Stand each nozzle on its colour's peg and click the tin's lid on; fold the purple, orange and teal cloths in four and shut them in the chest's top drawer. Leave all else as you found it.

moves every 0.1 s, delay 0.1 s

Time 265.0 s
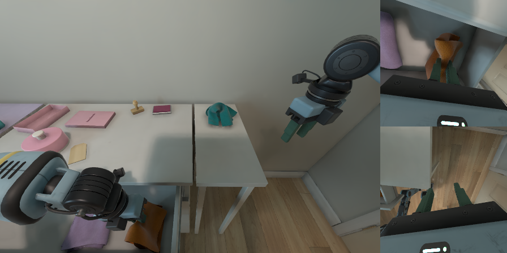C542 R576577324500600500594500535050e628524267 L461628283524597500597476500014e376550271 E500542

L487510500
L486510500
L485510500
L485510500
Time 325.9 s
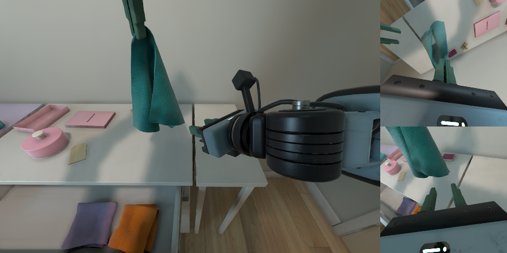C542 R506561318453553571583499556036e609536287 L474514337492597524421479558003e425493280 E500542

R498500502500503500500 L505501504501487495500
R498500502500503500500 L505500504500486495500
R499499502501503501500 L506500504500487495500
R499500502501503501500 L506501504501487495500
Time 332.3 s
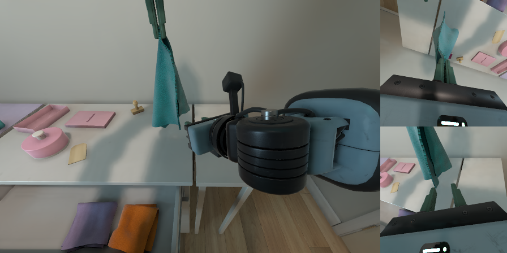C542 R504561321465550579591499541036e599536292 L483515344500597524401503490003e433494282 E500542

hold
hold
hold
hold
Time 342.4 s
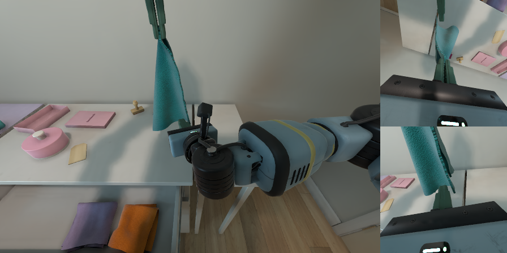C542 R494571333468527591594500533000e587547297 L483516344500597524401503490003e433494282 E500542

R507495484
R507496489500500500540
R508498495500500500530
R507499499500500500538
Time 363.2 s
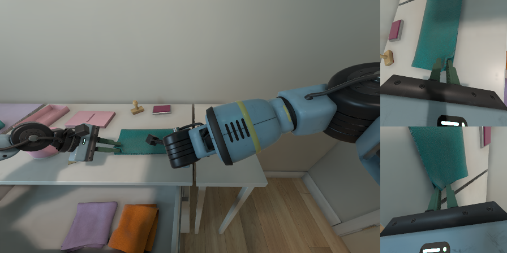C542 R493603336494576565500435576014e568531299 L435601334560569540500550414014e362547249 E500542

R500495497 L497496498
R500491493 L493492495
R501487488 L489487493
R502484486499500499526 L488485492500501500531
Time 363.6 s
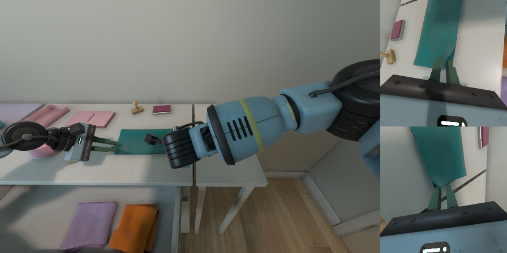C542 R493599333494576565500435576014e568529299 L432598333560569541500550414014e360547246 E500542

R507484489497501499500 L493489495500504502500
R513487493496501499500 L499493499500507505500
R520486494494501499500 L503493503500510507500
R525483492492501498500 L503492504501513509500
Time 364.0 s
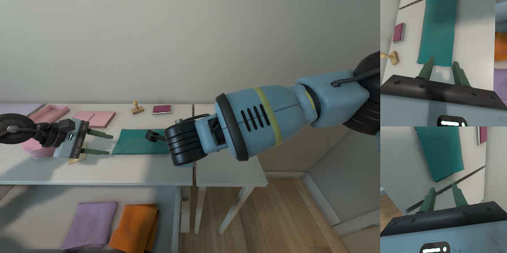C542 R498593329496580560500440580040e574524297 L431594332559573535489550414045e360545246 E500542

R528483492491502497500 L503492503501515510500
R529485493491502497500e526487491 L503492503501515510500
R530488494492501498500e528490490 L503491503501515510500
R532491495494500500500e531493488 L502491503501515510500
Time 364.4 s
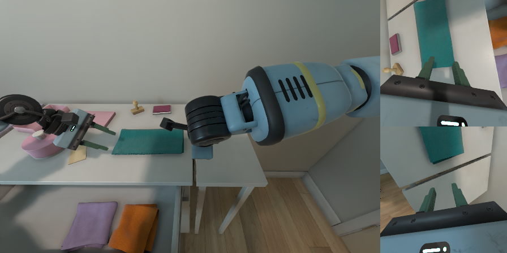C542 R511586326500587549500451587040e586519294 L432590333554581523463548421045e364543254 E500542

R534494496495500500500 L502491503501515510500
R534495498495500500500 L503492503501514510500
R533496498495500500500 L503494504501514510500
R534497498495500500500 L503497505501515510500e513490519
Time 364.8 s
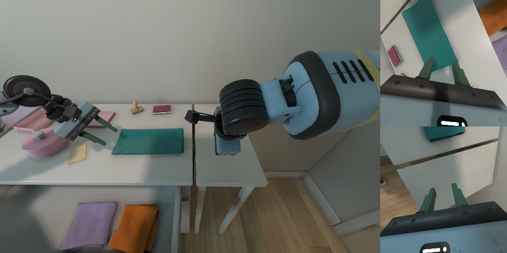C542 R525584325500590543500457590040e600519288 L433587334546588514440542432045e368540261 E500542

R534497498495500500500 L503500506501515510500
R534497499495501500500 L503502506501515510500
R534497498495500499500 L503504507501514510500
R535497498495500499500e525502481 L504504507501514510500
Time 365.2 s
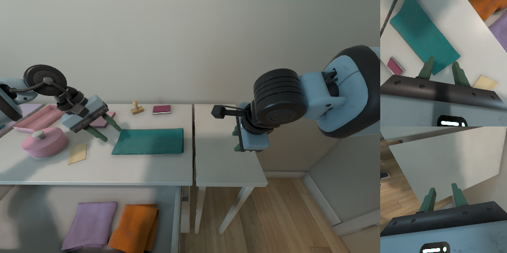C542 R540582324500593536500464593040e613521280 L434587337534594506420532449045e374537269 E500542

R535497498495500500500e523501480 L504504507501515511500
R534496498495500500500 L504504507501515511500
R534497498495500500500 L504504508501514510500
R534497498495500500500 L503504508501515510500
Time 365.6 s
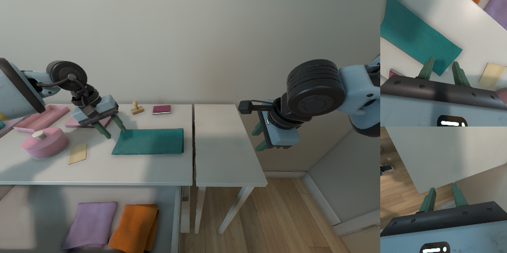C542 R555581324500596529500471596040e623523272 L436589340520598501407520468045e382535276 E500542

R535497498495500500500 L503504507501515510500
R534496498495501499500 L504504507501514510500
R530497498495501499500e512503485 L504504507501513509500
R526497498496500500500e510502486 L502503507501512507500
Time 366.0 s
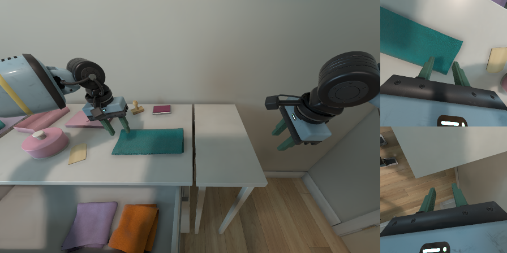C542 R569580323500598521500479598040e630525264 L437591343506600500401506490045e388534282 E500542

R520498499497500500500e508502489 L501502505501509505500
R514498499498500500500e505502493 L501501503500506504500
R507499500e502501497
R502500500
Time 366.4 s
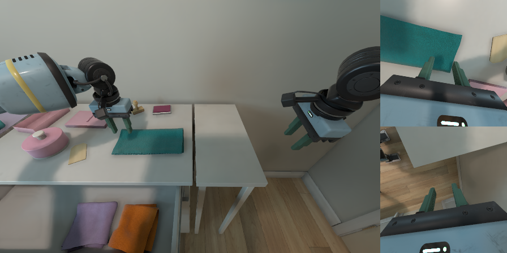C542 R576579322500598518500482598040e633526260 L438592345500600500400500500045e392533284 E500542

hold
hold
hold
hold
L500507500
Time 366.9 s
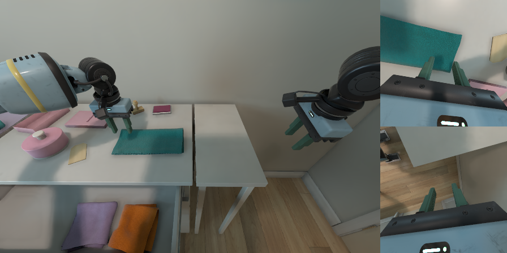C542 R576579322500598518500482598040e633526260 L438592345500600500400500499045e392533284 E500542

L500513500501500500500
L500516500
L500515500
L500515500500499500500
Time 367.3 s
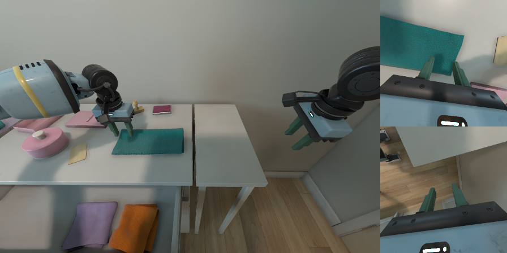C542 R576579322500598518500482598040e633526260 L438598345500600500400500499045e391536284 E500542

L500515500
L501513500
L500509499
L500505499
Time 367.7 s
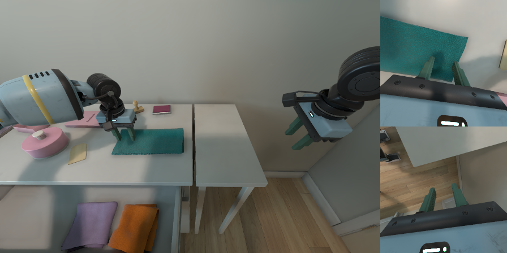C542 R576579322500598518500482598040e633526260 L438603345500600500400500498045e391539285 E500542

hold
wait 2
L500501500
L500502500
L500504500
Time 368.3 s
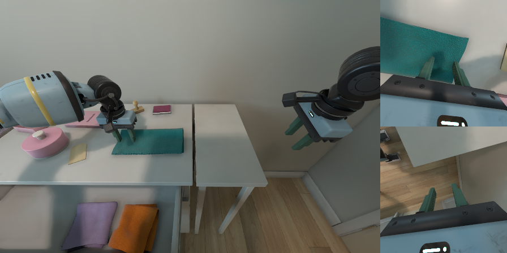C542 R576579322500598518500482598040e633526260 L438604345500600500400500498045e391539285 E500542

L500504500
L500504500
L500504500
hold
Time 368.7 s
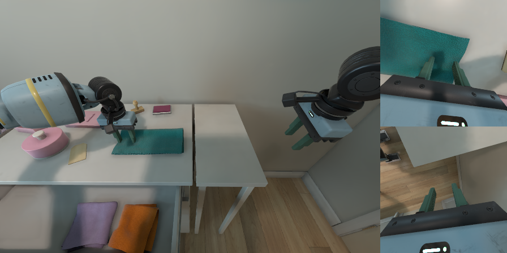C542 R576579322500598518500482598040e633526260 L438605345500600501400500498045e391540285 E500542

L500504500
L501504500500500500493
L502504500
L503504500500500500490
L503503500
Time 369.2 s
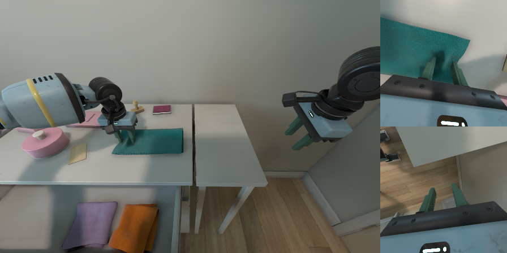C542 R576579322500598518500482598040e633526260 L438605345500600501400500498034e391540285 E500542

L503504500499500500492
L503504500
L503504500500500501493
L504504500
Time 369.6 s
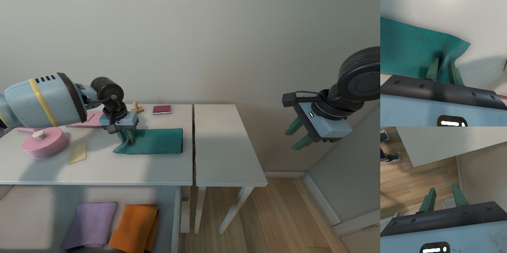C542 R576579322500598518500482598040e633526261 L439605345500600501400500498020e392540286 E500542

L504504500500500500493
L504504499
L503504499499501500494
L504504500
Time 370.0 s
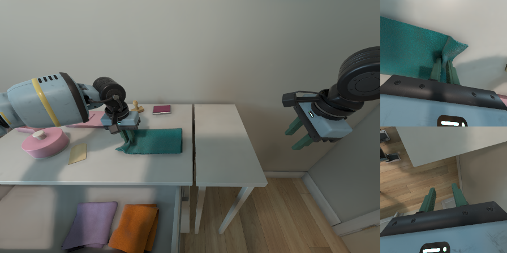C542 R576579322500598518500482598040e633526260 L441605345499600501400500498014e393540286 E500542

L504504500500500500495
L504504500500500499495
L503504499
hold
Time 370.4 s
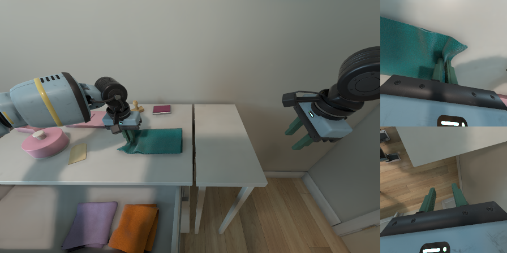C542 R576579322500598518500482598040e633526260 L442605345500600501400500498008e394540286 E500542

hold
L501503500
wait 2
L502499500500500502500
L504494500500500503500
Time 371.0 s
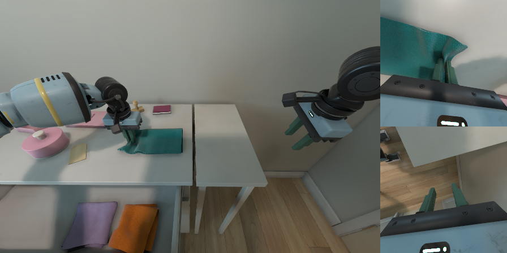C542 R576579322500598518500482598040e633526260 L442605345500600501400500498008e394539287 E500542

L507488500499500504500
L509483500499500505500
L511482500500500506500
L512482500500500506500
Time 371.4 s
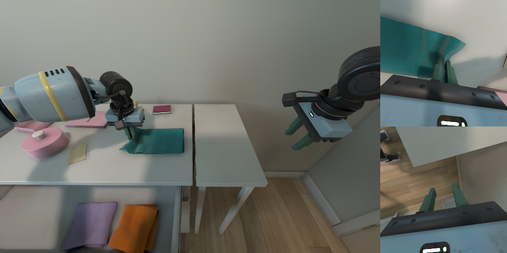C542 R576579322500598518500482598040e633526260 L445599345493600500400493498008e399536289 E500542

L513484500500500507500
L513485500500500507500
L513486500500500506500
L511488500500500505500
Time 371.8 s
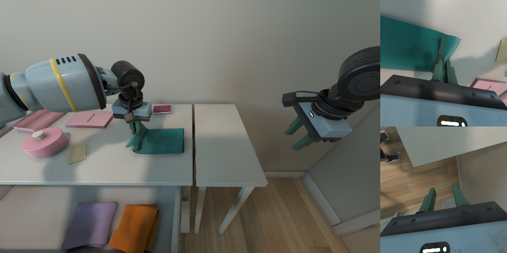C542 R576579322500598518500482598040e633526260 L451592345484599500401484499007e406531292 E500542

L508491500500500504500
L505494500499500503500
L503497500
L501499500500500501500
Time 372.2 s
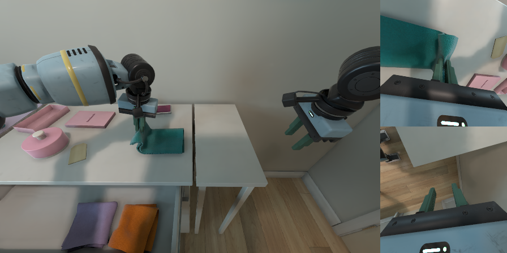C542 R576579322500598518500482598040e633526260 L454589345479598499402479499007e410530293 E500542

L500500500
hold
hold
L505499500500500502500
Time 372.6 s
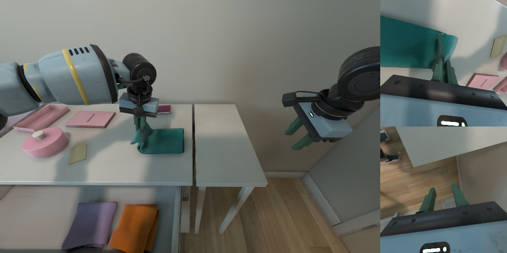C542 R576579322500598518500482598040e633526260 L454589345478598499402478499007e411530293 E500542

L511498500500500504500
L516497500500500507500
L519496500500500509500
L521497501500500510500
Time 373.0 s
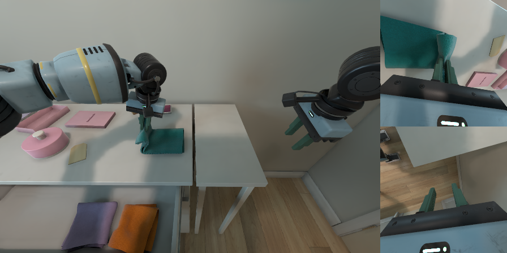C542 R576579322500598518500482598040e633526260 L460587345469595499405469499007e420529296 E500542

L521499501500500510500
L520503500500500509500
L520505499500500509500
L520508499500500509500
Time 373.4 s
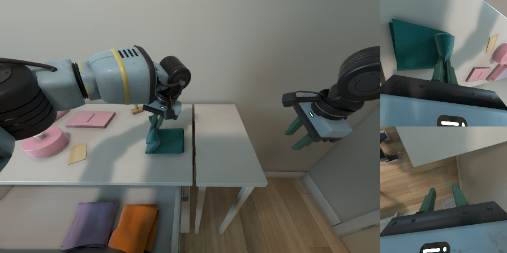C542 R576579322500598518500482598040e633526260 L469588346457590499410457498007e434529298 E500542

L519510500500500508500
L518512500500500507500
L516512500500500507500
L515512499500501506500
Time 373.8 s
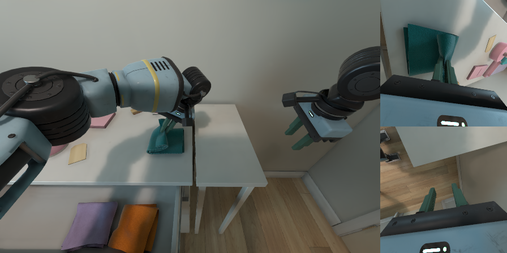C542 R576579322500598518500482598040e633526260 L477593346447585499415447498007e448534298 E500542

L513512499500501504500
L509510500501500503500
L506507500
L503503500500500501500
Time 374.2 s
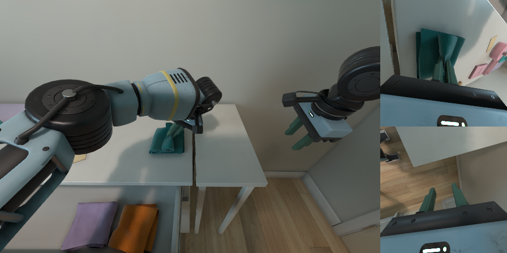C542 R576579322500598518500482598040e633526260 L481597346443582499418443498007e455538297 E500542

hold
hold
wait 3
L501500500
L502500500
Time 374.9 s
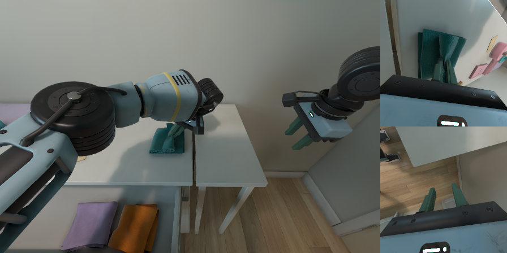C542 R576579322500598518500482598040e633526260 L482597346443582499418443499007e456538297 E500542

L501500500500500500513
L498498500
L495496500500500500520
L494495500
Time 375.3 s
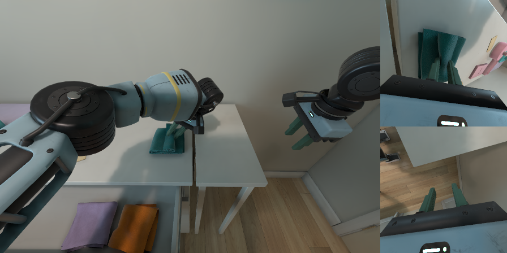C542 R576579322500598518500482598040e633526260 L481596346443582499418443499033e455537297 E500542

L494496500500500500513
L494496500
L494496500500500500509
L497498500500500497500
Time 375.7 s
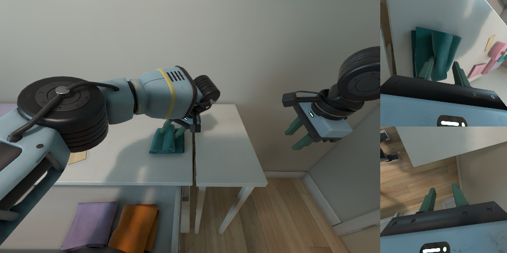C542 R576579322500598518500482598040e633526260 L478595346443582499418443498055e452536298 E500542

L500500500500500493509
L501500501500500489500
L502500501500500487509
L501500500500500486500
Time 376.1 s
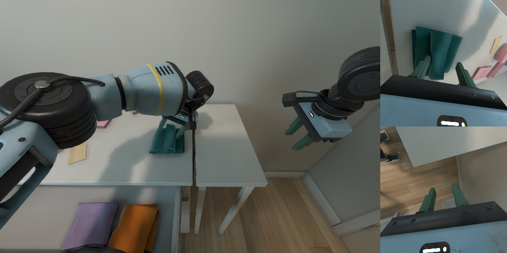C542 R576579322500598518500482598040e633526260 L479595346456590500410456498073e444534298 E500542

L502501500500500486509
L502500500500500486500e476497500
L502500500500500486509
L501500500500500485500
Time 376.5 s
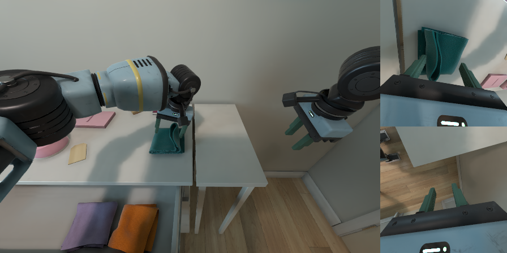C542 R576579322500598518500482598040e633526260 L479594346475597500403475498091e433533298 E500542

L501500501500500485510
L501500501500500487500
L502500500500500489500
L502500500500500492500
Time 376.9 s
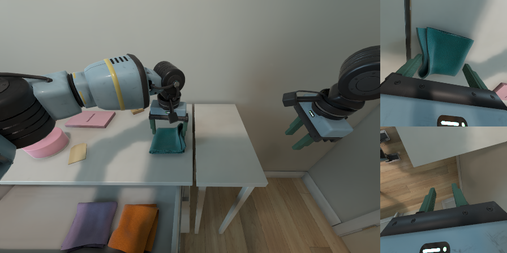C542 R576579322500598518500482598040e633526260 L480594346495600500400495498101e424535297 E500542

L501500500500500494500
hold
hold
hold
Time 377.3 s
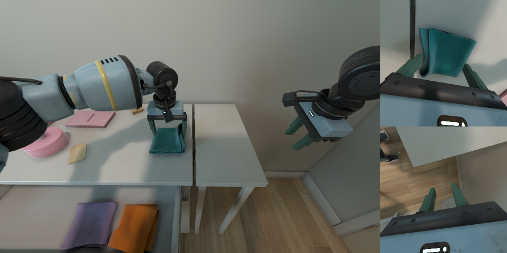C542 R576579322500598518500482598040e633526260 L481594346500600500400500498101e421536297 E500542

hold
L499495500
L497491500500500500462
L494490499501500499500
L491493499503500498500
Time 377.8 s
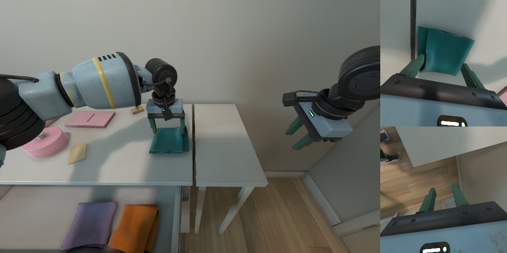C542 R576579322500598518500482598040e633526260 L479591345501600501400501499077e420534297 E500542

L487497499505500496500
L484502498507500495500
L483505497508500494500
L483505496507500494500
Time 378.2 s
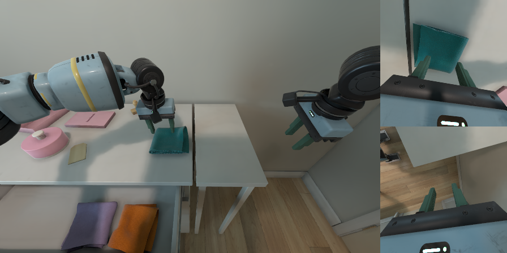C542 R576579322500598518500482598040e633526260 L473592345507599511400508499063e408535293 E500542

L485504497507500495500
L487503498506500496500
L490502498504500496500
L493502499503500497500
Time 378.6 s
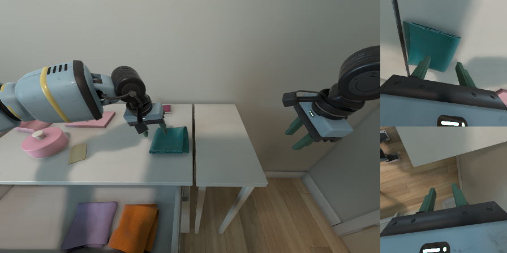C542 R576579322500598518500482598040e633526260 L467593343514597519401515500063e397537288 E500542

hold
hold
L500500500
hold
hold
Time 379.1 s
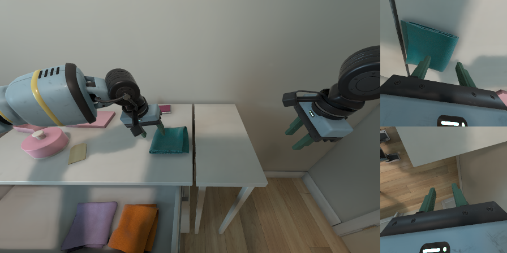C542 R576579322500598518500482598040e633526260 L467593343515597520401516500063e396537287 E500542

hold
L501506501
L502513503e503503502
L502516504
L502514505
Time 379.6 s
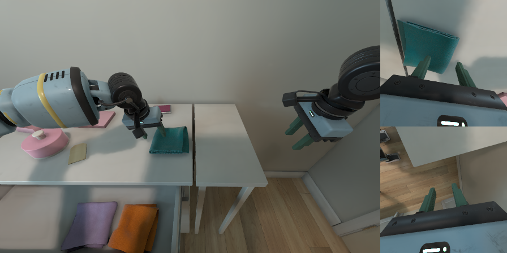C542 R576579322500598518500482598040e633526260 L467598344515597520401516500063e397538288 E500542

L502512504501499500500
L501509503
L500506501
L500502500
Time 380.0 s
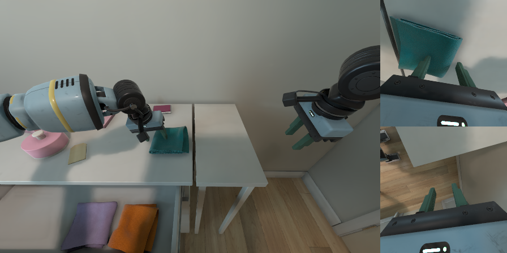C542 R576578322500598518500482598040e633526260 L468602345515597521401516499063e398541289 E500542

hold
hold
L500501500
L500502500
L500503500
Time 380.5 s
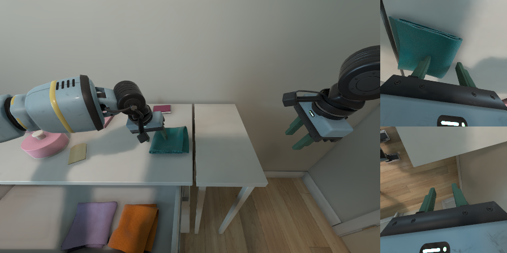C542 R576578322500598518500482598040e633526260 L468602345515597521401516499063e398541289 E500542

L501503501
L501503501
L500502501
L501502501500500500492
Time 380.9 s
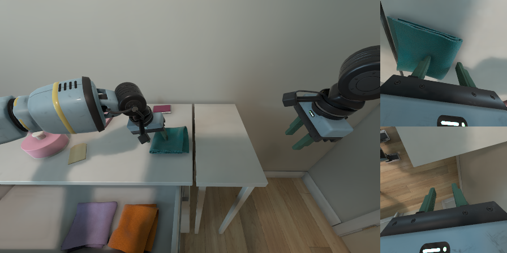C542 R576578322500598518500482598040e633526260 L468603346515597521401516499063e398541289 E500542

L502501500
L503500500500500500485
L502500500
L502501500500500500490
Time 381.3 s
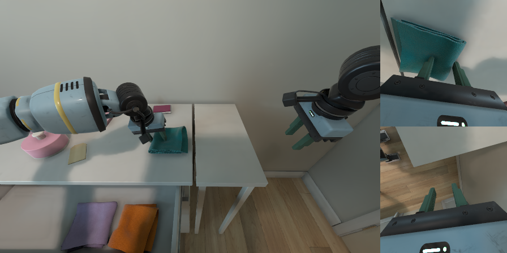C542 R576578322500598518500482598040e633526260 L469603346515597521401516499047e399541289 E500542

L503501500500500500490
L503502501500500500493
L503502501
L503502500500500500492
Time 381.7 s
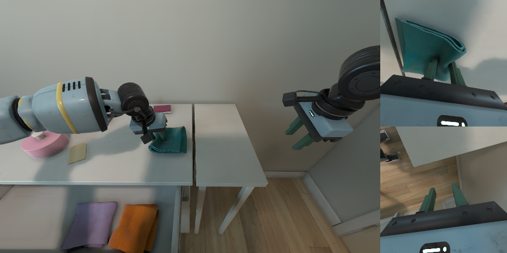C542 R576578322500598518500482598040e633526260 L470603346515596521401516499031e400542290 E500542

L503502500
L502502500499500501492
L503502500
L503503500500500500492
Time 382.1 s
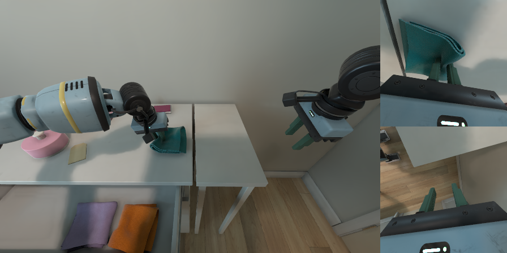C542 R576578322500598518500482598040e633526260 L471603346515597521401515499017e401541291 E500542

L503503500
L502503500500501500494
L503502500500501500494
L503502499500500500494
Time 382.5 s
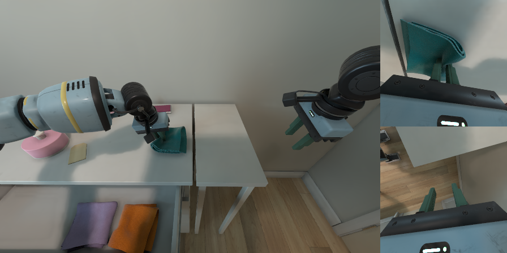C542 R576578322500598518500482598040e633526260 L472603346515596521401516500012e401542291 E500542

L502503499499500500494
L501503500499500501494
hold
L500502500500500500500
